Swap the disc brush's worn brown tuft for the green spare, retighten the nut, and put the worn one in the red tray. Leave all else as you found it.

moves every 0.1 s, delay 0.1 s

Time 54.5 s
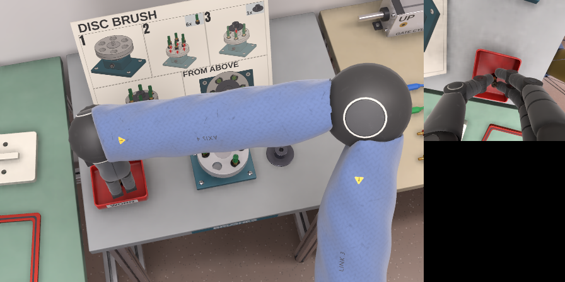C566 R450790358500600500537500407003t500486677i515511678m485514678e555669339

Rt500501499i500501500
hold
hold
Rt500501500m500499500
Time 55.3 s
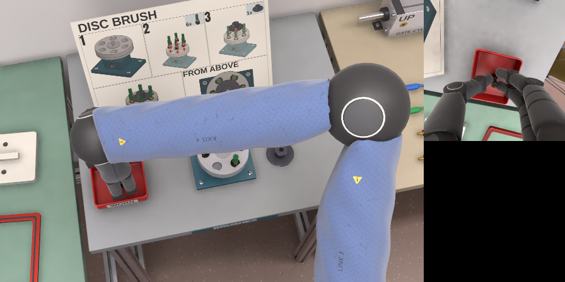C566 R450791358500600500537500407005t500486677i515512678m485514679e554669339

Rt500495500i500505500m500504499
Rt500494500i500507500m500506500
R499498499m500504500
hold
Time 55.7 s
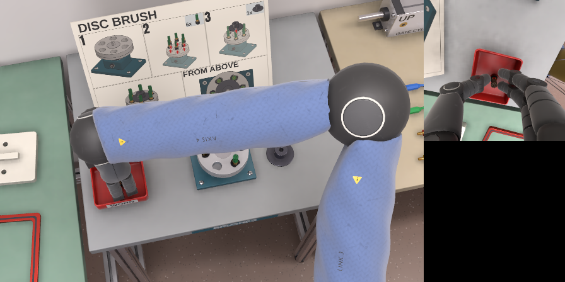C566 R450791358500600500537500407016t500480677i515518678m485519678e554669339

hold
R500499499
hold
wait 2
R499489499
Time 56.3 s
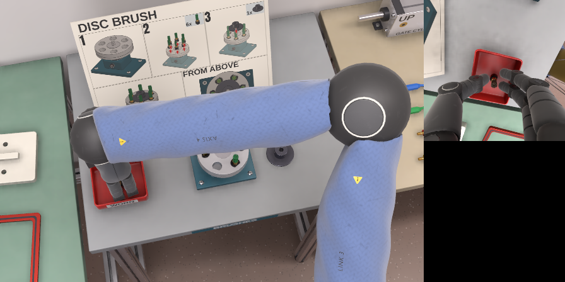C566 R450791358500600500537500407019t500479677i515520678m485520678e554669339

R501478500
R513471503500496500500
R526469508500492500500
R537468512500489500500e531484480
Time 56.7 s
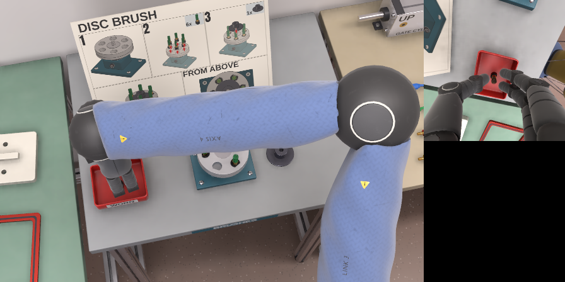C566 R452783359500600500540500408019t500478677i515520678m485520678e558666336

R541469514500487499500e532484477
R543469515500487499500e532486477
R543469515500487499500e531488477
R543469515500487499500e529488476
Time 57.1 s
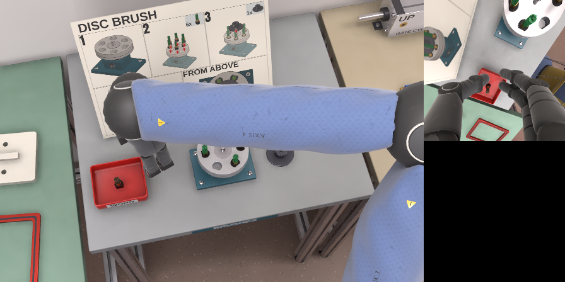C566 R470770365500600500556500417019t500478677i515520678m485520678e573659326

R544470515500487499500e525489475
R545472516500487499500e524490476
R545478516500487499500e526499486
R546492517501487499500e530510499
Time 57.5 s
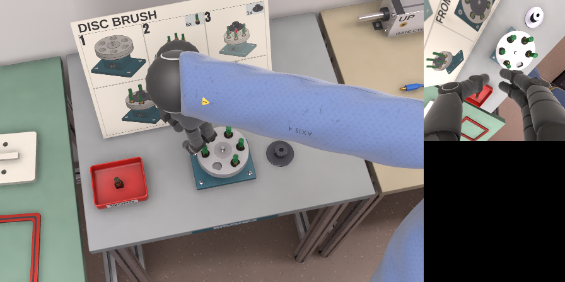C566 R490757372499600500571500430019t500478677i515520678m485520678e587654315

R548507517500487499500
R548515517500487499500
R546516516501487499500
R545516515501488499500e523509496
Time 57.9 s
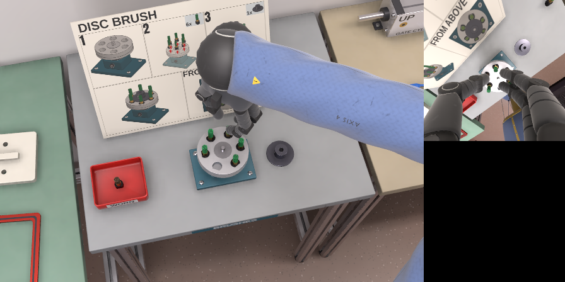C566 R511758380499600499584501446019t500478677i515520678m485520678e601659313

R545516515500488499500
R546516516501487499500e527518503
R547517516501487499500e532525507
R547517516501488499500
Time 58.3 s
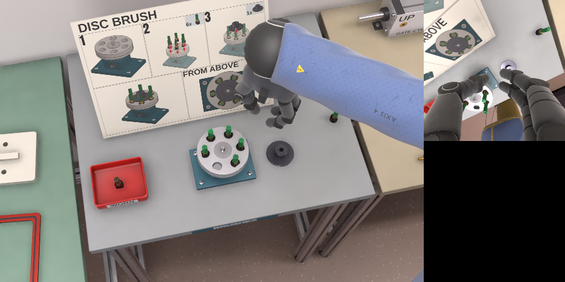C566 R532765388499600500593501463019t500478677i515520678m485520678e613665312

R546516516501488499500
R545516515500488499500
R545516515500488499500e517512498
R545516516501488499500e517513498
